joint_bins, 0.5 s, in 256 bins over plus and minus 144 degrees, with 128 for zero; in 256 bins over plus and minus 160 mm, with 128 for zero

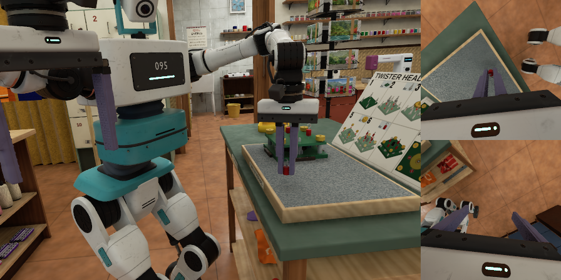R joints -3 109 24 117 -64 99 -147, 330 -386 218, 0 0 -100, 0 -100 0, 128. L joints 105 11 -109 79 -72 78 -15, 500 31 76, 0 0 -100, -98 -21 0, 14. Torso joints 272. Base. Camera 707 -564 333, -56 78 -28, 82 57 -6

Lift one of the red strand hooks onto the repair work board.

128 128 128 128 128 128 128 255 126 128 127 128 126 126 128 71 128 128 128 128
